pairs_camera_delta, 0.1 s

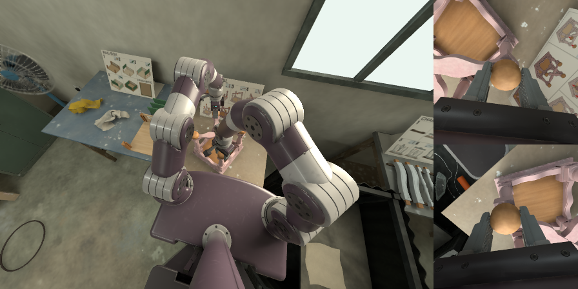R 27 49 741, -1 46 89, -75 -59 30, 45. L -6 -188 861, 0 46 89, 1 -89 46, 44. Base. Camera 1685, 0 -45 -89

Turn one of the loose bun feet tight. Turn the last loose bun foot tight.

R: position x=+0 y=+1 z=+0 rotation rx=-0.1 ry=+13.2 rz=+24.8 grip=-10 | L: position x=+0 y=+1 z=+1 rotation rx=-0.1 ry=+12.6 rz=+24.8 grip=-10 | base forward=+0 left=+0 turn_left=+0.0
